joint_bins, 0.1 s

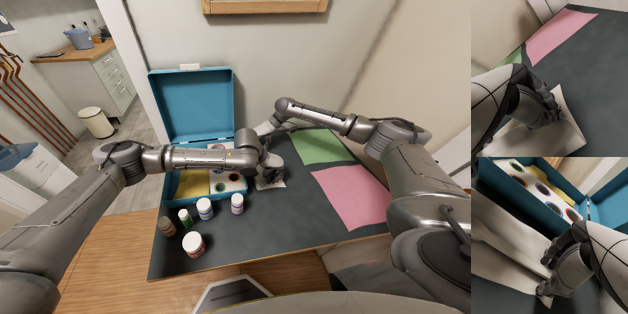R joints 58 58 -57 90 109 -63 -55, 655 -236 18, 1 3 -100, 3 100 3, 31, tips 12 13 136, 25 60 135, 7 60 135, -12 60 132. L joints 74 15 -80 102 65 -49 12, 473 -239 17, 1 -2 -100, 3 100 -2, 0, tips 17 -40 134, 24 -55 132, 6 -56 131, -11 -50 124. Torso joints 693. Base. Head -12 46. Camera 132 -20 543, 68 -14 -72, -20 -98 0

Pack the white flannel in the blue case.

128 128 128 128 128 128 128 38 128 128 127 128 127 128 128 125 128 128 124 128 128 128 128 128 128 128 128 0 129 125 127 129 120 132 128 118 134 128 119 134 128 128 128 128 128 128
